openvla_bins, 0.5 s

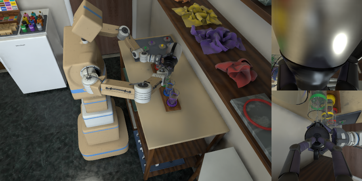R 238 -173 1411, 32 -35 88, -93 -30 22, 5, tips 0 -11 146, 0 11 147. L 288 -213 1450, 95 22 -22, 5 -79 -61, 75, tips 0 45 145, 0 -46 145. Base. Camera 1205, 2 -64 -77

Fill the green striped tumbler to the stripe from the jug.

127 130 126 128 128 128 13 128 128 128 128 128 128 128 128 128 128 128 128 122 128 128 128 128 128 128 128 128 128
